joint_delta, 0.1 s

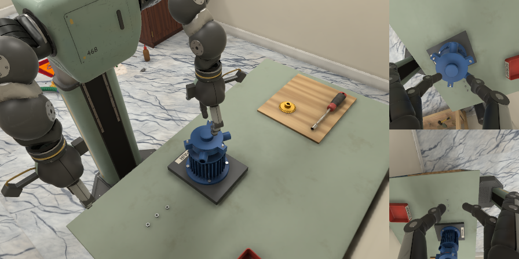R joints 145 54 -135 116 -80 27 -38, 459 -344 235, 1 0 -100, -100 1 -1, 32, tips 0 -25 145, 23 99 132, 0 24 146, -23 103 129. L joints 130 6 -121 93 -61 38 -32, 526 5 225, 1 0 -100, 87 -48 1, 47, tips 0 33 145, 23 -103 129, 0 -32 146, -23 -103 129. Torso joints 702. Base. Camera 869 -402 761, -48 49 -73, 75 66 -5

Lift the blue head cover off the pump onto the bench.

R499498500500499500499501t500500500i500504496m500500500r500499501 L497494502494503497498501t500500500i500501500m500500500r500501500 B500500500
